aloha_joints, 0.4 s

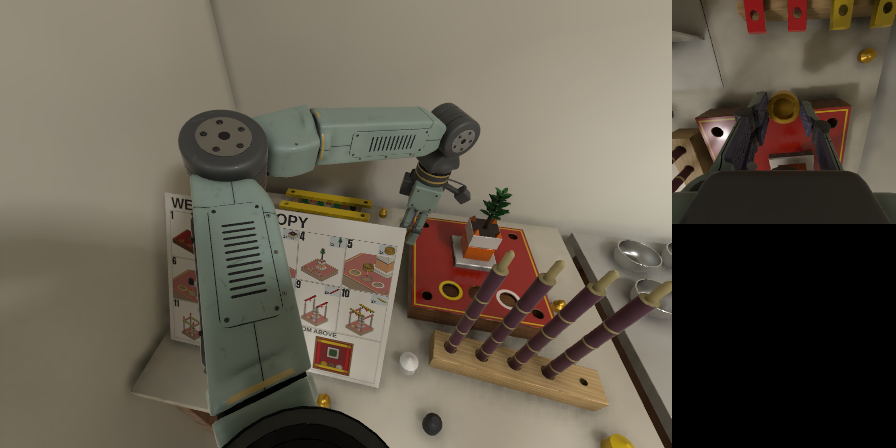R joints -11 110 95 97 75 88 36, 654 -296 871, 7 10 -99, 86 -51 1, 41. Torso joints 612. Base. Head -14 44. Camera 235 -20 1345, 69 -18 -70, -25 -97 0
[-0.197, 1.918, 1.661, 1.701, 1.318, 1.537, 0.628, 0.34, 0.612, 0.000, 0.000, 0.000, -0.249, 0.772]

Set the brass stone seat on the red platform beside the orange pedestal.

[-0.070, 1.908, 1.585, 1.850, 1.292, 1.583, 0.339, 0.26, 0.612, 0.000, 0.000, 0.000, -0.249, 0.772]
